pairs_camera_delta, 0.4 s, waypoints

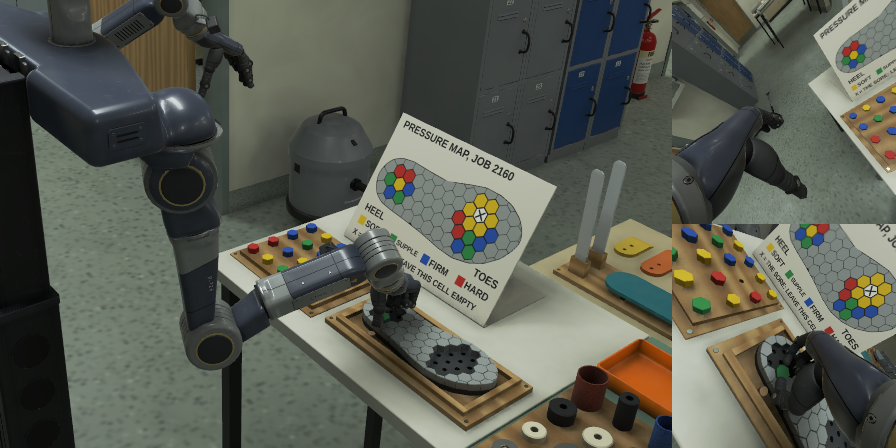R 91 177 1647, -5 87 49, 41 -43 80, 11, tips 18 28 107, 19 63 109, 6 46 63, -10 43 56, -22 42 51. L -231 -286 1850, -6 87 49, -76 28 -58, 96, tips 15 12 123, 21 -106 124, 4 -106 125, -13 -107 122, -28 -104 102. Base. Camera 1846, 6 -87 -49

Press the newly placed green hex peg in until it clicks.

R: position x=-5 y=+1 z=-19 rotation rx=+0.1 ry=-0.2 rz=+0.4 grip=+12 thumb thumb_x=-1 thumb_y=-7 thumb_z=-1 index index_x=-2 index_y=+10 index_z=-1 middle middle_x=+0 middle_y=-1 middle_z=+6 ring ring_x=+0 ring_y=-2 ring_z=+6 little little_x=+0 little_y=-1 little_z=+4 | L: position x=+0 y=+0 z=+0 rotation rx=+0.1 ry=+0.0 rz=+0.0 | base forward=+0 left=+0 turn_left=+0.0
